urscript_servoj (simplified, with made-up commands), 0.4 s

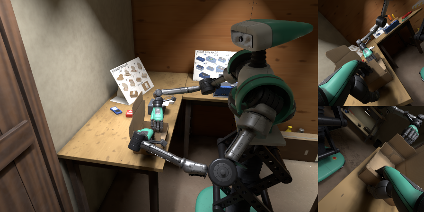R joints 46 31 -46 74 84 -80 -76, 491 -125 818, -1 -1 -100, -17 99 0, 4, tips 16 48 122, 22 67 125, 4 66 123, -12 63 121, -27 66 109. L joints 34 40 -23 86 101 -82 -71, 480 169 920, 1 -35 -94, -4 93 -35, 57, tips 15 -11 125, 21 -83 125, 4 -83 125, -13 -84 122, -27 -85 109. Torso joints 292. Base. Camera 262 979 1572, 18 -87 -46, -98 -20 -1
right: servoj([0.8062, 0.5396, -0.8021, 1.2908, 1.4617, -1.4020, -1.3215])
right: rq_move(245)
right: set_thumb([0.016, 0.048, 0.122])
right: set_index([0.022, 0.067, 0.125])
right: set_middle([0.004, 0.066, 0.123])
right: set_ring([-0.012, 0.063, 0.121])
right: set_little([-0.027, 0.066, 0.109])
left: servoj([0.5848, 0.6993, -0.3974, 1.5073, 1.7581, -1.4233, -1.2449])
left: rq_move(103)
left: set_thumb([0.015, -0.011, 0.125])
left: set_index([0.021, -0.083, 0.125])
left: set_middle([0.004, -0.083, 0.125])
left: set_ring([-0.013, -0.084, 0.122])
left: set_little([-0.027, -0.085, 0.109])
set_torso([0.292])
set_base([0.000, 0.000, 0.0000])

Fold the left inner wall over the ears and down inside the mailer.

right: servoj([0.8058, 0.5402, -0.8019, 1.2926, 1.4618, -1.4012, -1.3213])
right: rq_move(255)
right: set_thumb([0.017, 0.070, 0.110])
right: set_index([0.020, 0.051, 0.120])
right: set_middle([0.004, 0.060, 0.121])
right: set_ring([-0.012, 0.060, 0.120])
right: set_little([-0.028, 0.067, 0.109])
left: servoj([0.5887, 0.6221, -0.4455, 1.5119, 1.7044, -1.3604, -1.2197])
left: rq_move(102)
left: set_index([0.022, -0.083, 0.125])
left: set_middle([0.004, -0.084, 0.125])
set_base([0.000, 0.000, -0.0002])
